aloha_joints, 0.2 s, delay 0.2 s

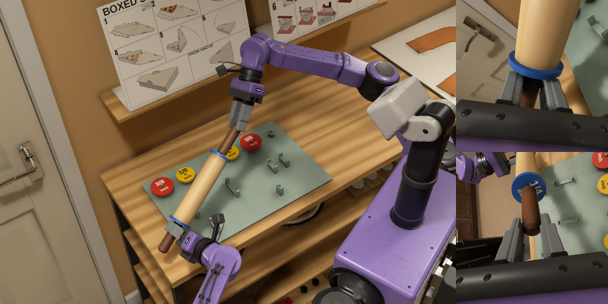R joints 97 40 98 72 96 104 -63, 575 -125 277, -12 66 -75, 89 -27 -37, 26. L joints 86 56 67 122 -30 64 29, 586 154 110, 94 -19 -27, -33 -47 -82, 27. Torso joints 754. Base. Camera -110 776 1365, 43 -54 -73, -81 -59 -4
[1.493, 0.985, 1.172, 2.125, -0.520, 1.116, 0.512, 0.29, 1.691, 0.699, 1.719, 1.254, 1.684, 1.817, -1.099, 0.28, 0.754, 0.000, 0.000, 0.000]

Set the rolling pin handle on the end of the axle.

[1.490, 0.988, 1.175, 2.128, -0.528, 1.116, 0.521, 0.18, 1.690, 0.699, 1.719, 1.258, 1.685, 1.815, -1.092, 0.49, 0.754, 0.000, 0.000, 0.000]
